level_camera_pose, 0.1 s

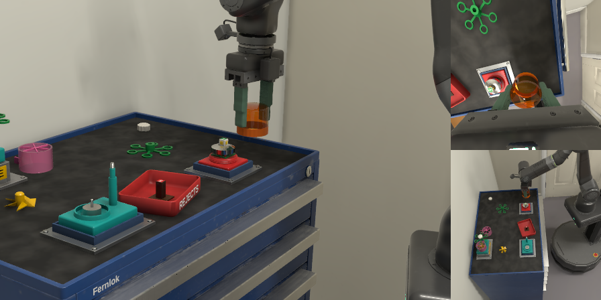R 61 361 1328, 0 100 0, 67 0 74, 56. Base. Camera 445, 1 31 95, 100 -3 0
R515590582500600500567500574056 B500500500

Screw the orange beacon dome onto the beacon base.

R508586573500600500558500582046
